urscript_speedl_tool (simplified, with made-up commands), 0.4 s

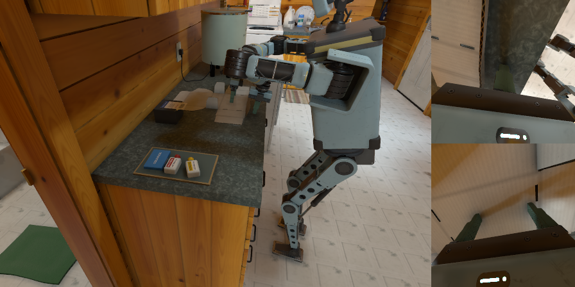R 108 549 1312, -9 100 2, 19 0 98, 100. L 211 545 1116, -17 98 3, 97 18 -19, 0. Base. Camera 564, 1 56 83, 100 -1 0

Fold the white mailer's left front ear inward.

right: speedl(in_tool([0.000, 0.000, 0.000, 0.00, 0.00, 0.00]), a=5)
right: rq_move(23)
left: speedl(in_tool([-0.053, -0.111, 0.022, -0.11, 0.17, 0.00]), a=5)
left: rq_move(255)
set_base([0.000, 0.000, 0.000])
